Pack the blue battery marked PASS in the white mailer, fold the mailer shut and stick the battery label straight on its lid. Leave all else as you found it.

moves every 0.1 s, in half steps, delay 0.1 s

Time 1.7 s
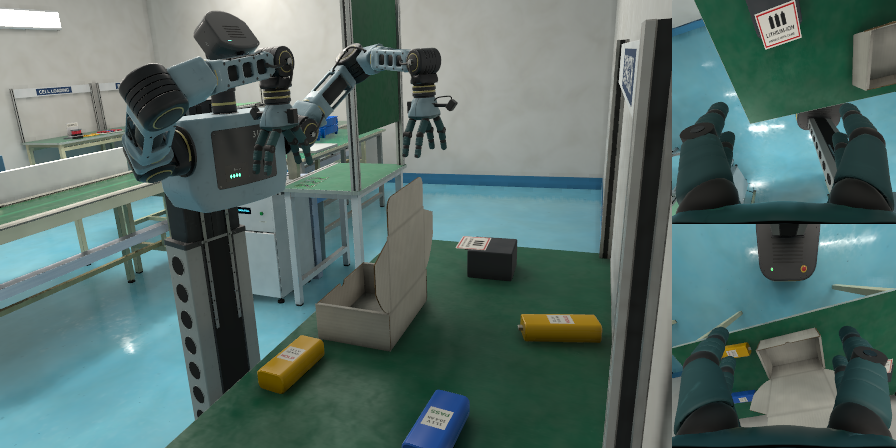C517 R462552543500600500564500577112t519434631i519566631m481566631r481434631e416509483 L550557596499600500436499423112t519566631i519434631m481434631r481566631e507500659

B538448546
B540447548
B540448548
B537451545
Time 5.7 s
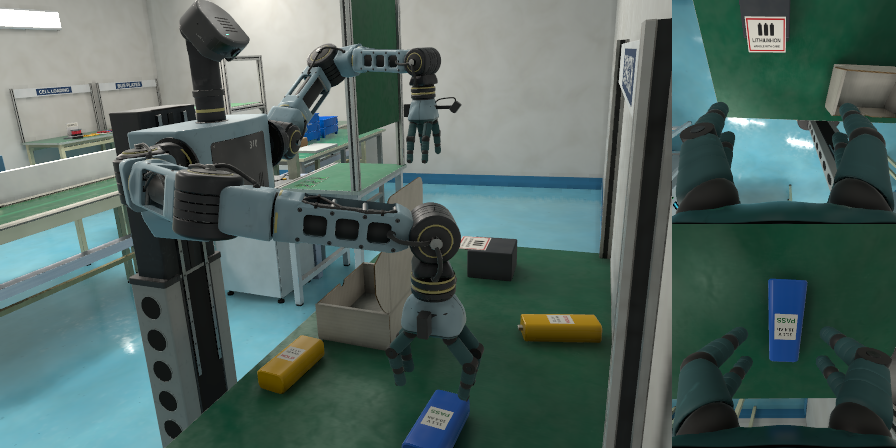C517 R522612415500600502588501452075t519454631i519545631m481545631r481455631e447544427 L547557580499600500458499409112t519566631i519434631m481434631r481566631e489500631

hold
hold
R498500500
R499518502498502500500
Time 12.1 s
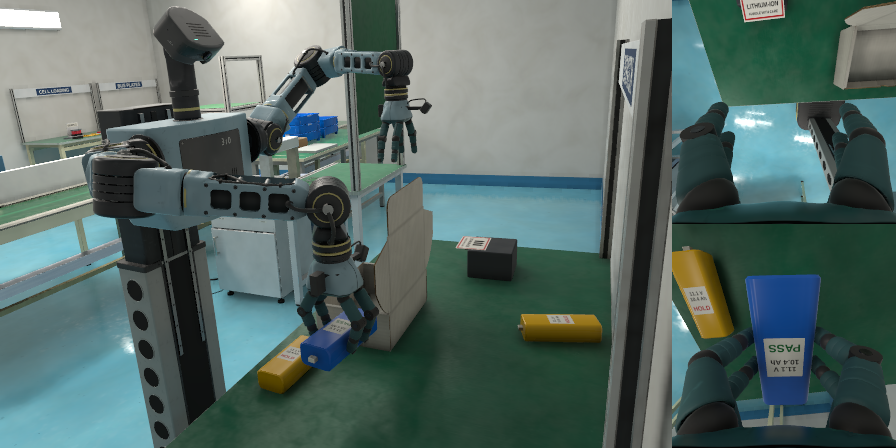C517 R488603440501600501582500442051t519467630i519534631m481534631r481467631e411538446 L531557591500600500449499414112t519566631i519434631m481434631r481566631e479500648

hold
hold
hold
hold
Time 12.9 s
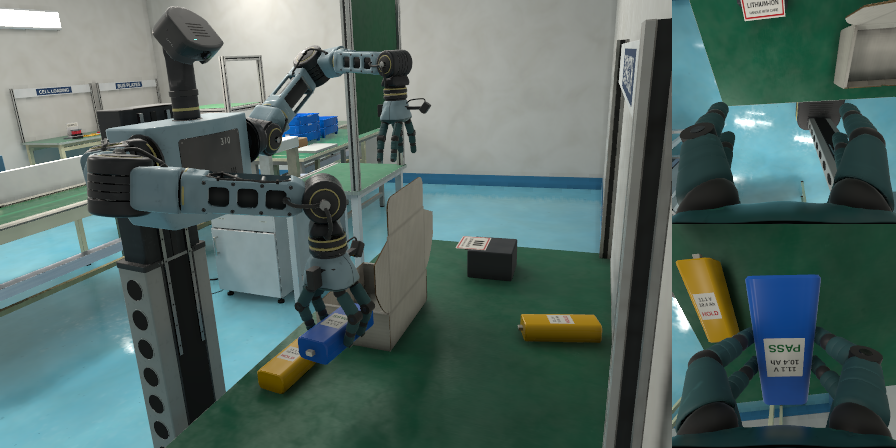C517 R486603449503600500583498444051t519467630i519534631m481534631r481467631e408537445 L531557591499600500449499414112t519566631i519434631m481434631r481566631e479500648

R497486643499492496500e528488513
R512488642499492498500e547488524
R525490642502492499500e566488536
R534492639503492501500e579490549
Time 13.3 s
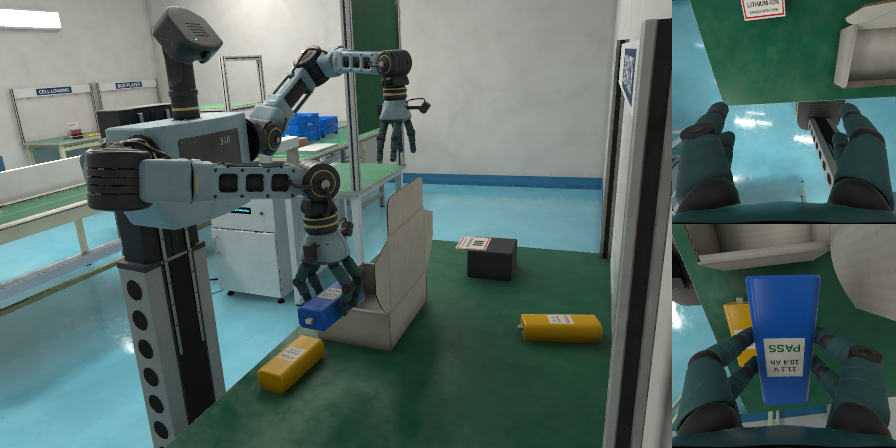C517 R486601473505600498585495448051t519467630i519534631m481534631r481467631e414535448 L531557591499600500449499414112t519566631i519434631m481434631r481566631e479500647

R542494636503492501500
R549496633503492501500
R556498629503492503500
R563502624503494503500
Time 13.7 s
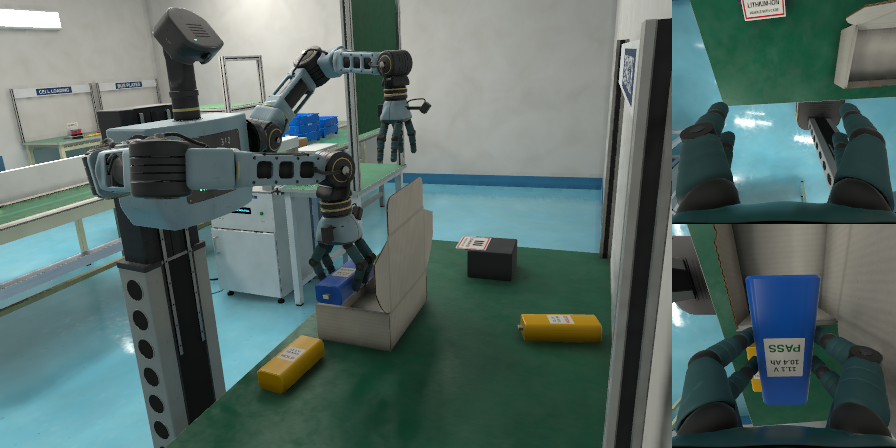C517 R494601496504600499588496452051t519467630i519534631m481534631r481467631e428535459 L531557591499600500449499414112t519566631i519434631m481434631r481566631e479500647

R567514618503494503500e585520602
R565526606503494503500e575528605
R546522575e549518578
hold
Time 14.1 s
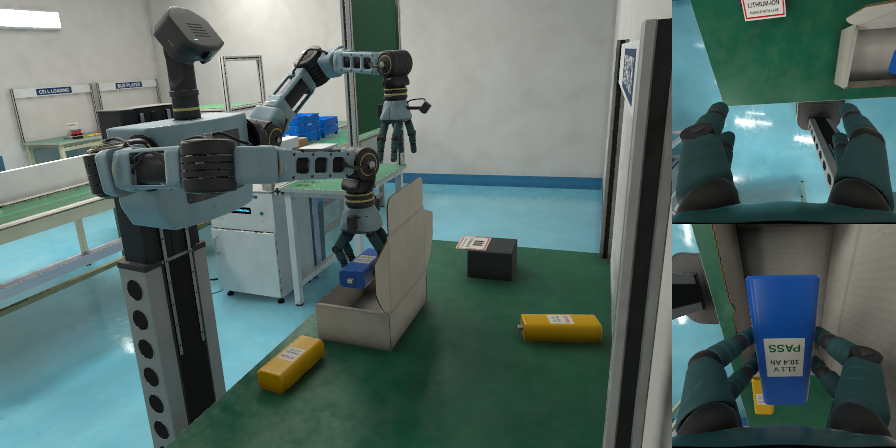C517 R505605515500600501589500455051t519467630i519534631m481534631r481467631e441539476 L532557592499600500449499414112t519566631i519434631m481434631r481566631e479500648

hold
hold
hold
hold
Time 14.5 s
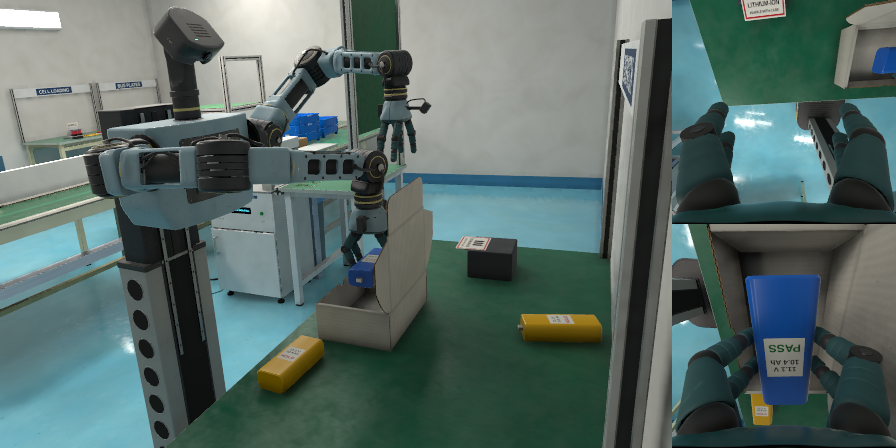C517 R507606518501600502589500455051t519467630i519534631m481534631r481467631e442539477 L531557591499600500449499414112t519566631i519434631m481434631r481566631e479500647

hold
R498526501
R497556499
R497580497
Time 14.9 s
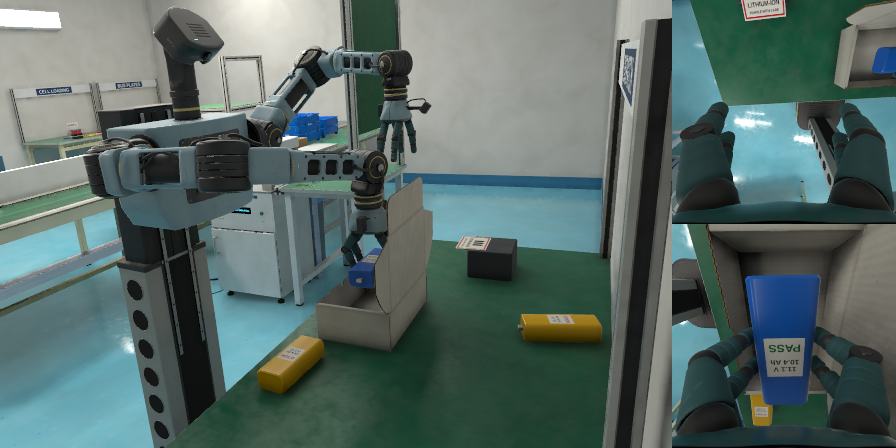C517 R507608518501600501589500455051t519467630i519534631m481534631r481467631e442541477 L531557592499600499449499414112t519566631i519434631m481434631r481566631e479500647

R497582499
R497580499
R496576499
R496560499
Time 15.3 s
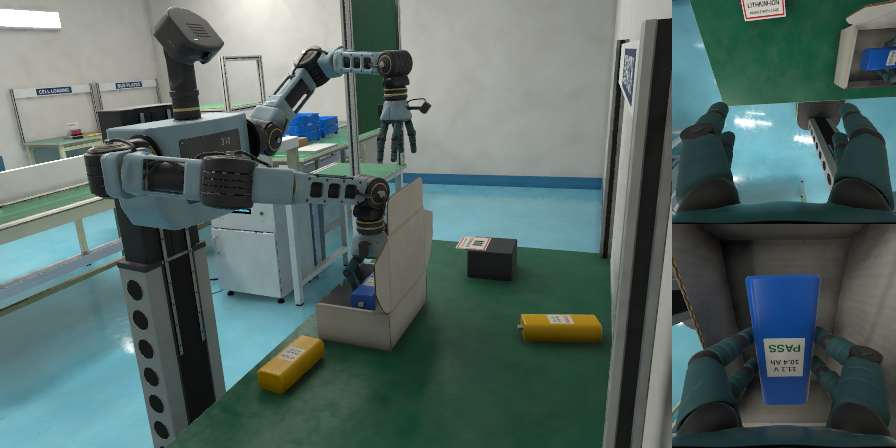C517 R508623518501600502589500455051t519467630i519534631m481534631r481467631e443549479 L531557591499600500449499414112t519566631i519434631m481434631r481566631e479500648

R496542499e505520513
R496520499
hold
hold
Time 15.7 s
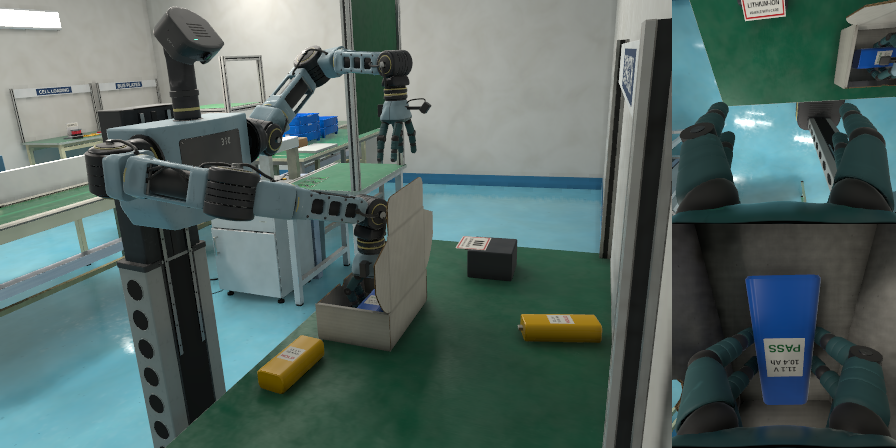C517 R507631518501600501590500455051t519467630i519534631m481534631r481467631e443552481 L531557591499600499449499414112t519566631i519434631m481434631r481566631e479500647

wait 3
R497496499
hold
hold
R497498499t500516497i500474493m500474493r500525493 Lt500494500i500506500m500506500r500494500
Rt500505500i500491499m500491499r500509499 Lt500488500i500512500m500512500r500488500
Rt500499500i500501500m500501500r500499500 Lt500488500i500512500m500512500r500488500
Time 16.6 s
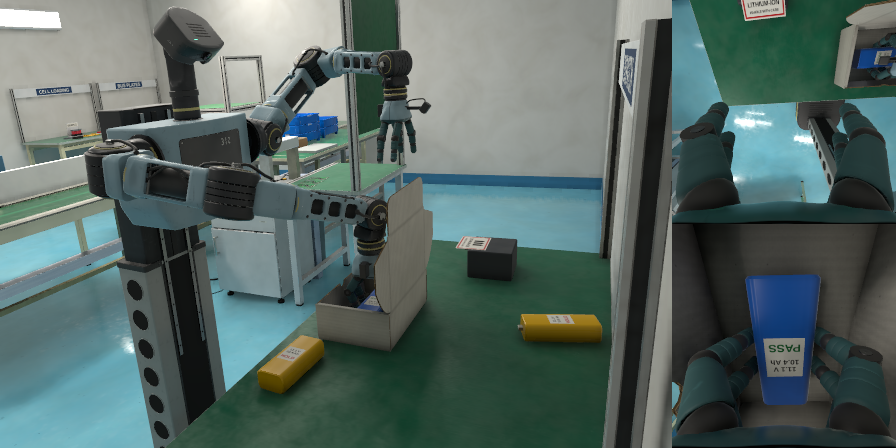C517 R507631518501600501590500455051t519467630i519534631m481534631r481467631e443552481 L531557591499600499449499414110t519563631i519437631m481437631r481563631e479500647

Rt500497500i500503500m500503500r500497500 Lt500489500i500511500m500511500r500489500
Rt500495500i500505500m500505500r500495500 Lt500489500i500511500m500511500r500489500
Rt500491500i500509500m500509500r500491500 Lt500490500i500511500m500511500r500489500
Ri500507500m500507500 Lt500494501i500510501m500510501r500490501
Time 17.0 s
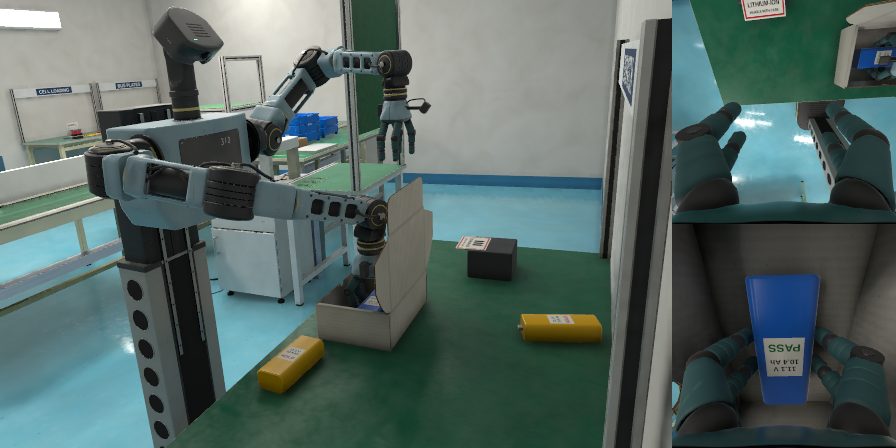C517 R507631518501600502589500455059t519463631i519538631m481538631r481463631e443552481 L531557591499600499449499414081t519548631i519450631m481450631r481550631e479500647

Rt500496500i500504500m500504500r500495500 Lt500497500i500503500m500503500r500497500
Lt500495500i500507500m500507500r500493500
Lt500486498i500520498m500520498r500480498
Lt500498499i500505499m500505499r500495499
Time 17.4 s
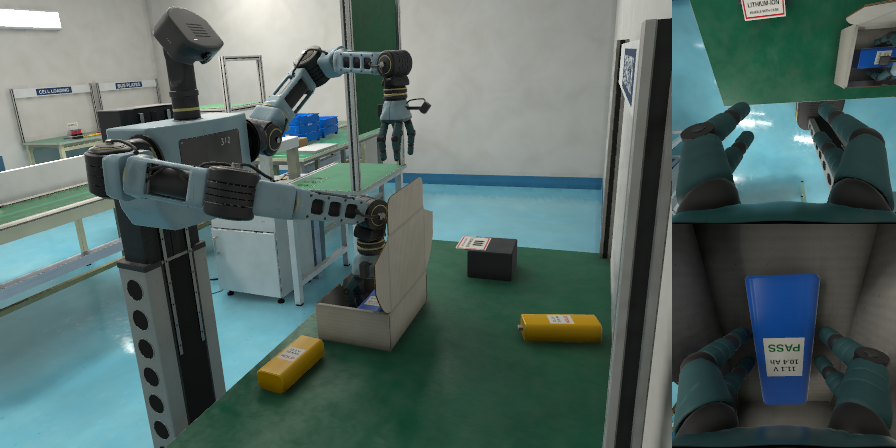C517 R507631518501600501589500455070t519457631i519543631m481543631r481457631e443552481 L531557591499600499449499414067t519541632i519458632m481458632r481542632e479500647

Lt500504500i500495500m500495500r500505500
Li500489500m500489500r500511500
hold
hold
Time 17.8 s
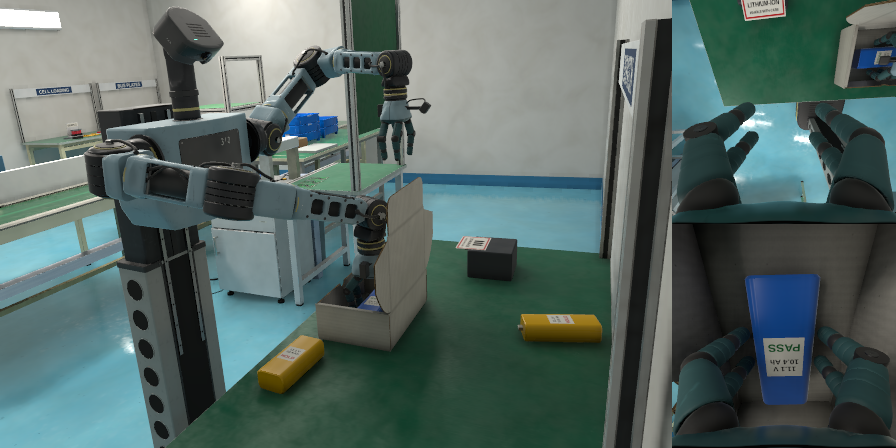C517 R507631518501600501589500455070t519457631i519543631m481543631r481457631e443552481 L531557591499600499449499414067t519542631i519459631m481459631r481541631e479500647

hold
R497494499 L498502501497498499500
R497462499 L504518505480490497500
R497426499 L509536507461482492500
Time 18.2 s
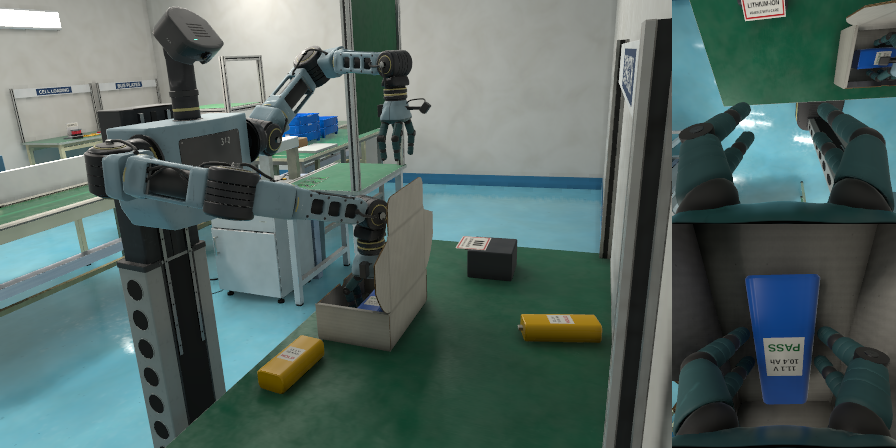C517 R507629518501600502589500455070t519457631i519543631m481543631r481457631e443551480 L532558591500600497451497413069t519543631i519457631m481457631r481543631e479501649

R496398499 L513548508447474493500
R494388500e493442481 L513552502443470495500
R481388483506496500500e480444461 L515548488444466503500
R468392464514492497500e463450437 L513542472444466509500
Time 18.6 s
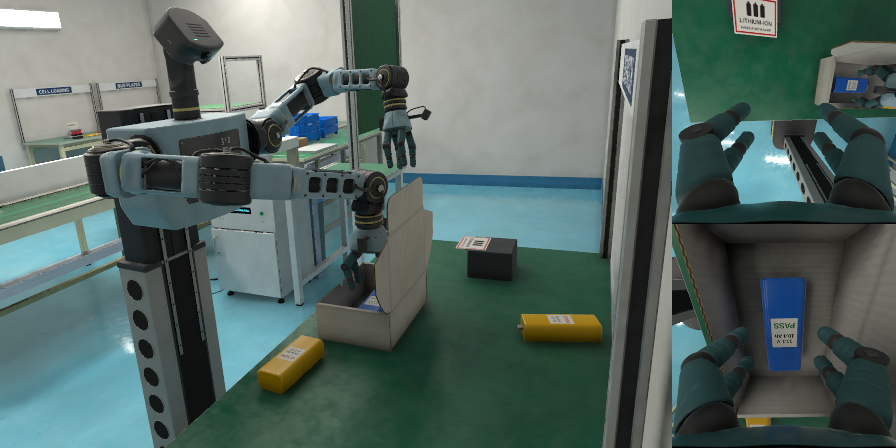C517 R507611518502600502590499456070t519457631i519543631m481543631r481457631e442542476 L535566592506594466466470411069t519543631i519457631m481457631r481543631e476519663

R457394445521488495500e440460413 L513532457449464518500
R451396434527484493500e430468410 L511524447454464525500
R451400434526484491500 L510514439460466531500
R456406437526484491500 L510506439466468535500e535548485
